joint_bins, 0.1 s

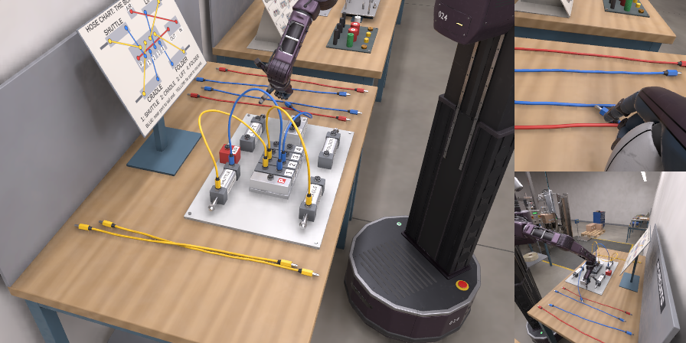R joints 76 31 -129 61 84 -79 -152, 474 -356 951, 28 -39 -87, -92 -36 -14, 60, tips 13 -10 103, 13 89 104, 5 37 63, -8 34 56, -18 33 51. Torso joints 873. Base. Camera 1180 922 1839, -35 -69 -64, -89 46 -1

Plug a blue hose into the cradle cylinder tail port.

126 130 129 131 129 128 131 112 128 129 128 128 126 128 128 128 128 128 128 128 128 128 128 128 128 128 128
